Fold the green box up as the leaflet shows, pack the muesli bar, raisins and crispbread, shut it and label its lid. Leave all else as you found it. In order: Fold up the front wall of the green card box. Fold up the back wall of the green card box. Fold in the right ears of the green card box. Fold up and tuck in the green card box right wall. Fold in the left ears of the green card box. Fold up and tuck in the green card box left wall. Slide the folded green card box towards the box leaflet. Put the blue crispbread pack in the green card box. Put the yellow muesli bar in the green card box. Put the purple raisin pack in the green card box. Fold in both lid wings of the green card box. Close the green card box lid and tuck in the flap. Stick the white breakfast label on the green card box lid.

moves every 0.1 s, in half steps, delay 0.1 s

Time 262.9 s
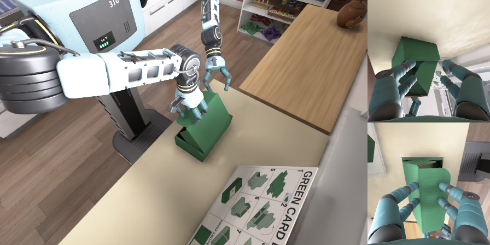C558 R504632336507600495420509560039t519472631i519528631m481528631r481472631e440550299 L533648377509561422598479495051t519534631i519467631m481467631r481533631e519574485

L504500489526528500500t500503500i500496500m500496500r500504500
L506498488530532499500e541458442
L504498486531534501500t500503500i500497500m500497500r500503500e538466445
L501500482531534501500e535480444
Rm500499500 L497504477530532502500e536490433
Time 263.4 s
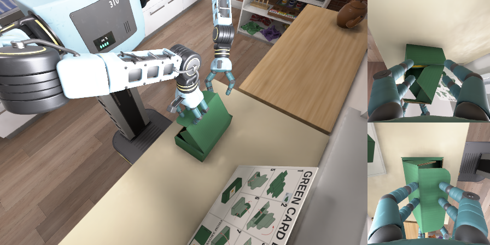C558 R504632336507600495420509560039t519472631i519528631m481528631r481472631e440550299 L534649375492577437593484468058t519537631i519463631m481463631r481537631e527567474

L495512471531532504500e537498425
L494518467531532504500e537502415
L492522463531532504500e534510407
L492522463530530502500e528516409
L492516473521520501500
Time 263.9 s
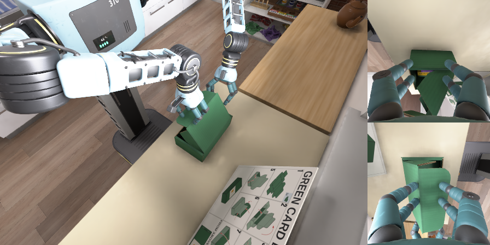C558 R504632336507600495420509560039t519472631i519528631m481528631r481472631e440550299 L533653369477588459583496445059t519538631i519462631m481462631r481538631e534566460

hold
hold
hold
hold
hold
hold
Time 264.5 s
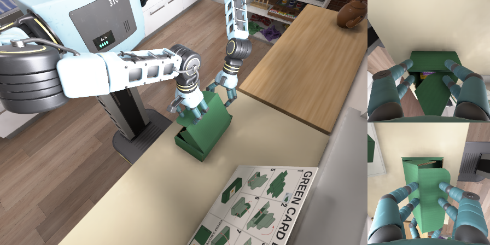C558 R504632336507600495420509560040t519472631i519528631m481528631r481472631e440549299 L533654367475591466580500440059t519538631i519462631m481462631r481538631e536568452

Rt500500501 L497498500
Rm500501500r500500501
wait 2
R491510502499500498500r500501500 L498510497500502500500
R487520506496502495500 L498522494
R483528508495502494500 L498528494
R483530508494502492500t500499499i500501500r500500499 L498526497r500500501
R487532506494500492500 L497518500
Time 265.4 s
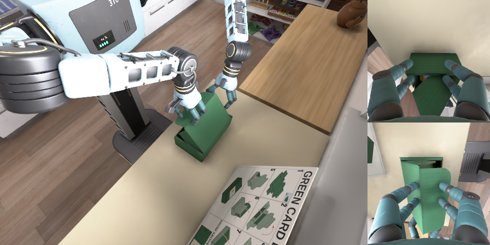C558 R502636337510599493421513560040t519472632i519528631m481529631r481472632e441550299 L533658366474591466579500439059t519538631i519462631m481462630r481537630e536570450

R491534505495500494500t500496499i500504500m500504500r500496499 Lr500501501
R499536498t500495500r500495500 Lm500500501
R505536493499500498500t500493500i500506500m500506500r500492500
R511532491i500506501m500506500
R514528489498500497500t500501500i500502501m500502500r500498500e509512508 Lm500500502
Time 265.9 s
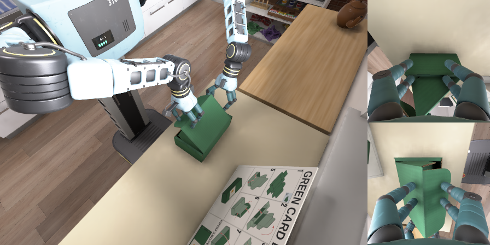C558 R501643337514599490422517560051t519466631i519532630m481533631r481466631e443553299 L533658366474590465579499439059t519538631i519462631m481462630r481538631e536570451

R511524489493500491500t500504500i500495500m500495500r500505500e510500513 Lr500501501
R508522491485500481500t500506500i500490499m500490499r500509500
R502522496479500473500m500490499r500509500 Lm500500502r500501502
R497528500476500470500
R492532503483500475500t500501500i500495499m500496499r500503500
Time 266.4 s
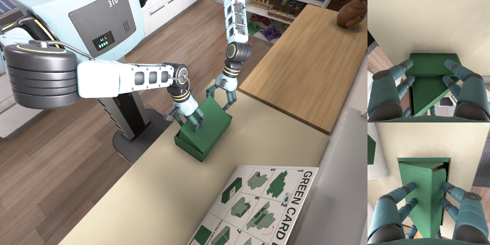C558 R503648335526595480425532557044t519470631i519530631m481530631r481470631e445552303 L533658366473590465579500439059t519538631i519462631m481463631r481538631e536571451

R492530503490500485500t500499500i500498500m500498500r500501500
R494522502504500505500t500499500i500499500m500499500r500499500
R496512501515500522500i500501500m500501500
R497504500523500533500t500497500i500503500m500503500r500497500
R497504500527500535500 Lm500499501
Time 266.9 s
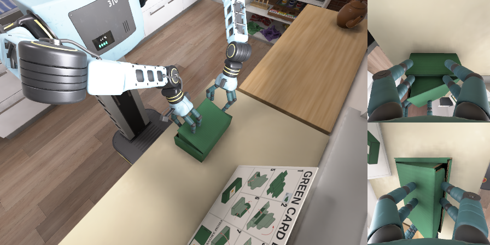C558 R502652337527594479425534557047t519469631i519531631m481531631r481469630e446554303 L533657366474590465579500439059t519538631i519462631m481463631r481538632e536571451

R498508501528500536500m500502500
R497514502528500536500e500536490 Lr500501500
R497522502522500528500i500501500r500499501
R497528502516500518500r500499501
R497522502
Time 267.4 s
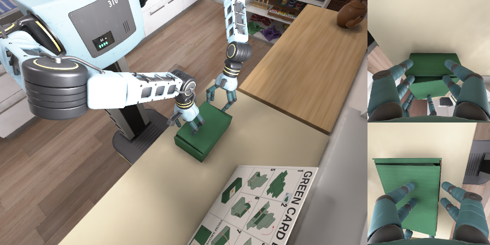C558 R501655337503600497421504561051t519466631i519533631m481533631r481467630e446561301 L533657366473590465579500439059t519538631i519462631m481462631r481537631e536571451

hold
hold
Rt500501500
Rr500501500
R500504500r500502500 L497514500
R498494501 L497500500r500502500
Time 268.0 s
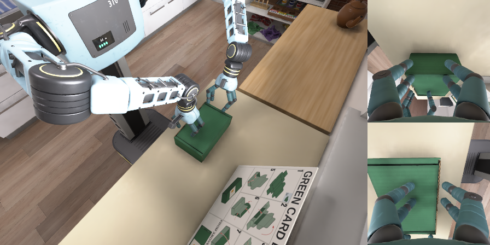C558 R500656338502600499421502561051t519466630i519533631m481533631r481466631e446562301 L533657366473590465579500439059t519538631i519462631m481462631r481538631e536571451

R497482500 L497484500505500496500t500495500i500505500m500505500r500496500
R488468494 L503470500513500490500r500495500
R477456490i500501500m500501500r500500501 L507460502519500482500t500490500i500511500m500510499r500489500
R466452483r500499500 L509460505524500479500t500497500i500504500m500504499r500496500
R464454477i500499500m500499500r500501500e467466478 L511466504527500479500t500496500i500507499m500506499r500494499
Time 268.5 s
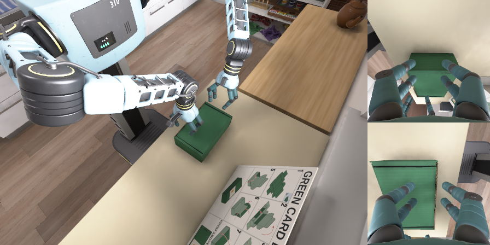C558 R498650336501600500421501561051t519467630i519533631m481533631r481467631e442558298 L534652367481595475579500439043t519530631i519470631m481469631r481531631e536566449

R470470455494500492500t500504500i500493499m500493499r500507499 L514472504530500479500t500492500i500505500m500509500r500495500
R476486430484500482500t500504501i500495500m500495500r500505500 L517474505528500478500t500489500i500510500m500511500r500489500
R477496406477500475500t500504500 L515474506528500478500t500489500i500511500m500511500r500489500
R477498393474502470500t500503500i500495500m500496500r500505500e430496456 L512474506527500479500i500511500m500510500r500489500e499486460
R475500387471502467500t500504500i500496500r500504500e413524444 L507482502519500485500t500498500i500504499m500505499r500495499
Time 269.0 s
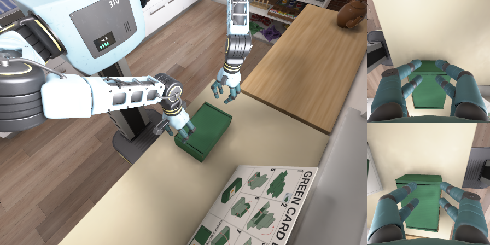C558 R492646320515598488422519560041t519471631i519528631m481528631r481472631e430551290 L538646368497600496579500439020t519518631i519481631m481482631r481519631e536559440

R474502386470502465500t500502500m500496500e398554438 Lt500497500i500503500m500503500r500496500
R465504385470502465500t500504499i500494499m500494499r500506499e387564444 Li500503499m500503499r500497499
R458506385470502465500t500501500i500499500m500499500r500501500e374566454 Lt500496499i500506498m500505498r500494498
R445510391470502465500t500504500i500494499m500495499r500506499e366570468 Lt500499500i500501500m500501500r500499500
R435512396471502467500t500503501i500499501m500499501r500501501e362570484 Lt500497499i500504499m500504499r500495499
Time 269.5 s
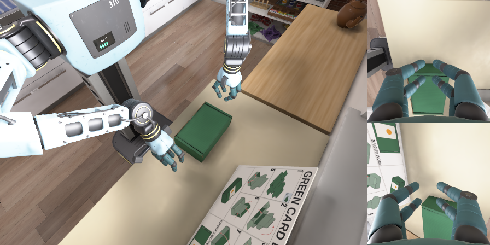C558 R485646293540586468432551553032t519475631i519523630m481523630r481477630e403564279 L539645368500600500579500439011t519514630i519487629m481487629r481513630e536559439

R430512398471504467500t500502500i500497500m500497500r500504500e358564500 Lt500501500i500499501m500499501r500501501e500504497
R428514399471504467500t500501501i500501501m500500501r500499501e366552514 Lt500497499i500504499m500504499r500496499
R428514399472502468500t500501500 Lt500500501i500499501m500499501r500500501
R428514399472502468500i500500501r500501500 Lt500498500i500503499m500503499r500496499
R428514399472502468500r500499500 Lt500503501i500497501m500497501r500503501
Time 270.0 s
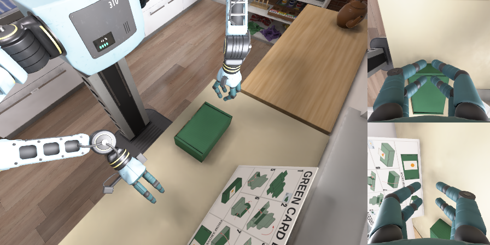C558 R470649269558565451450576541028t519478631i519522631m481522631r481479631e374575281 L539645368500600500579500439009t519513630i519488630m481488630r481511630e536559439

R428514402472502468500t500501500i500498500m500498500r500502500 Lt500502501m500497501
R429514400472502468500i500500499m500499500r500499500 Li500497502
R429514400472502468500i500498499m500498500r500502500 Lm500498501
R429514400472502468500i500500499m500499500r500499500
R430514402472502468500t500501500i500499500m500498500r500502500
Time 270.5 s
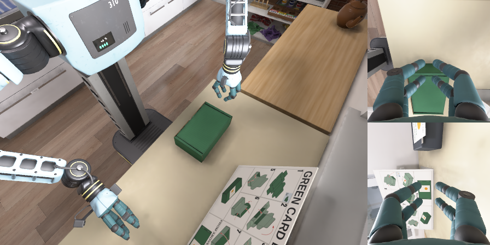C558 R454652246570537439472593524025t519479631i519520631m481520631r481480631e362577287 L539645368500600500579500439013t519515631i519485631m481486631r481514631e536559439

R432514404472502468500i500500501m500501500r500500501
R434514404472500468500i500499500m500499500r500502500
R437514404474500470500i500500501m500501500r500500499
R447514410476500470500r500500499
R476520427484502480500r500499500
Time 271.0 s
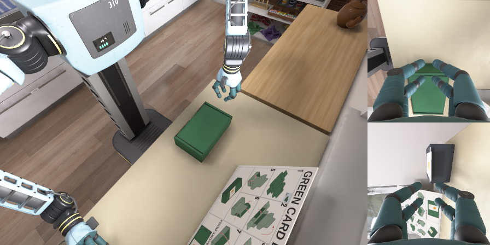C558 R439655223575507434495600504024t519480631i519520631m481520631r481480631e370585284 L539645368500600500579500439014t519515631i519485631m481485631r481514631e536559439

R505524448490502487500
R515516470i500500499
R511506489
hold
hold
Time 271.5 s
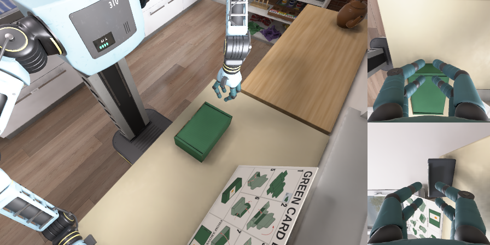C558 R440659216575500434500600500024t519480631i519520631m481520631r481479631e378592284 L539645368500600500579500439014t519515631i519485631m481485631r481514631e536559439

hold
hold
hold
R502496503 L501500504
hold
R501496504 L499502506
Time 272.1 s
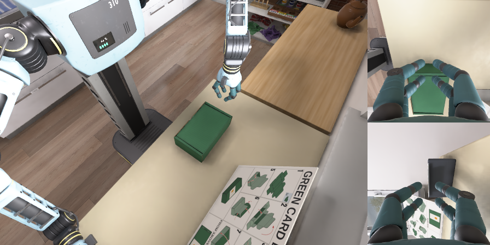C558 R440659216575500434500600500024t519480631i519520631m481520631r481479631e378592284 L539645368500600500579500439014t519515631i519485631m481485631r481514631e536559439

hold
L500500503
hold
hold
R513498490
R524498479
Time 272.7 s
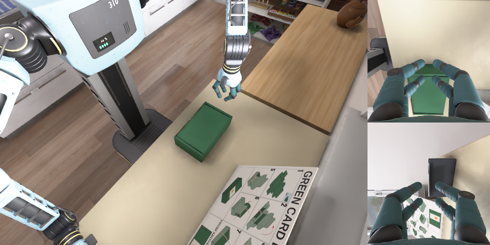C558 R441659216575500434500600500024t519480631i519520631m481520631r481479631e378592283 L539645369500600500579500439014t519515631i519485631m481485631r481514631e536559439

R530496474
R530498476
R527496479
R524496481
R516496488
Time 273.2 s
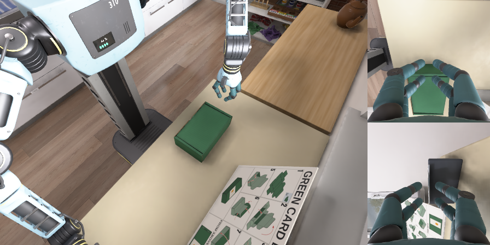C558 R447658210575500434500600500024t519480631i519520631m481520631r481479631e384595283 L539645369500600500579500439014t519515631i519485631m481485631r481514631e536559439

hold
hold
Rt500505500i500496500m500495500r500505500
hold
Rt500505500m500495500r500505500
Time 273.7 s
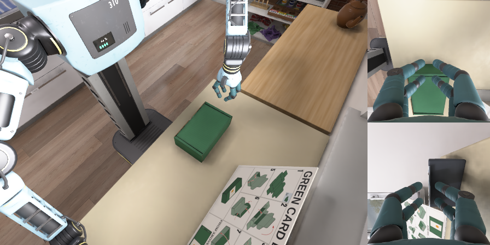C558 R448658209575500434500600500019t519483631i519518631m481518631r481482631e385595283 L539645369500600500579500439014t519515631i519485631m481485631r481514631e536559439

Rt500505500i500496500m500495500r500505500
Rt500505500i500496500m500495500r500505500
Rt500505500i500496500m500495500r500505500
Rt500505500i500496500m500495500r500505500
Rt500505500i500496500m500495500r500505500
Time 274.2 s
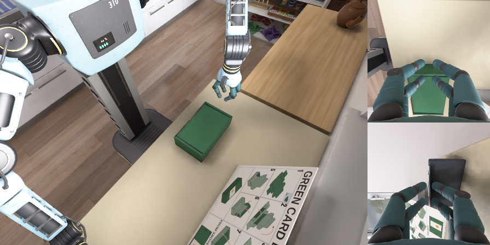C558 R448658209575500434500600500006t519490631i519513631m481511631r481489631e385595283 L539645369500600500579500439014t519515631i519485631m481485631r481514631e536559439

Rt500505500i500496500m500495500r500505500
Rt500504500i500496500m500495500r500505500
Rt500500499i500496501m500496500r500504500
Rt500499500i500496501r500501500
Rt500502499i500498500m500498499r500502499
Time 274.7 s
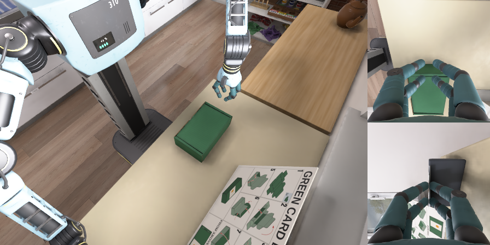C558 R448658209575500434500600500000t519492631i519508632m481507632r481493632e385595283 L539645369500600500579500439014t519515631i519485631m481485631r481514631e536559439

Rt500507498i500495497m500492496r500508496
Rt500511496i500490494m500487493r500515493
Rt500512494i500485492m500483491r500518491
hold
R495488507
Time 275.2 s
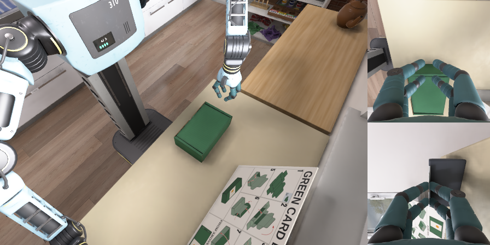C558 R448658209575500434500600500000t519495631i519506631m481506631r481494631e385595283 L539645369500600500579500439014t519515631i519485631m481485631r481514631e536559439

R489476511t500510495
R482466516m500483491
R478458520
R474454525
R472452535
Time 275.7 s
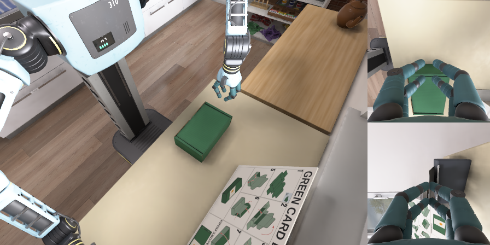C558 R445651212574501433500600501000t519495631i519507631m481506631r481495631e377588283 L539645369500600500579500439014t519515631i519485631m481485631r481514631e536559439

R482456555
R501464573499498498500
R524478588499496498500
R540490596
R546498601
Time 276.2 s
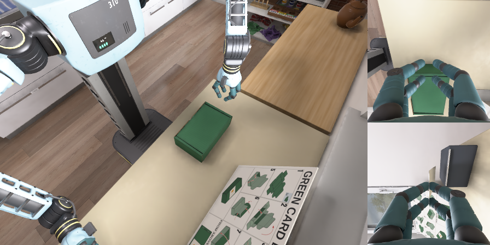C558 R446645228575500434500600500000t519495631i519507631m481506631r481495631e366582285 L539645369500600500579500439014t519515631i519485631m481485631r481514631e536559439

R549500601
R549500601500496500500
R549500601
R548500600
R550500598e535520490
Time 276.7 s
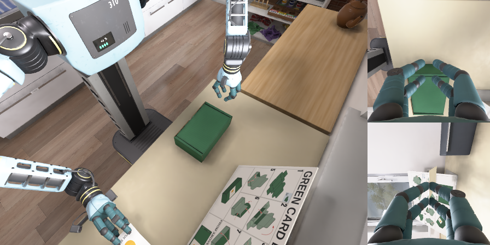C558 R456645248576501435500600501000t519495631i519507631m481506631r481495631e368583285 L539645369500600500579500439014t519515631i519485631m481485631r481514631e536559439

R550500598499496498500
R551500600
R548500600t500509496i500485492
R548500600500498500500
R548498600
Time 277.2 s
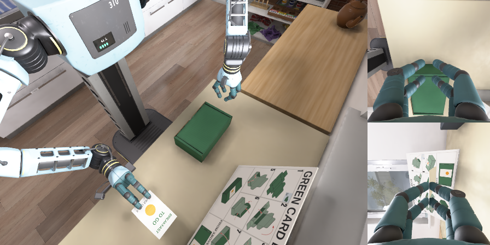C558 R468646272577500436500600500000t519495631i519506631m481506631r481495631e378591283 L539645369500600500579500439014t519515631i519485631m481485631r481514631e536559439

R548500600500498500500e564542503
R548500600500496500500e569542507
R548500600e570544511
R547500598e570548518
R548500600e571550526
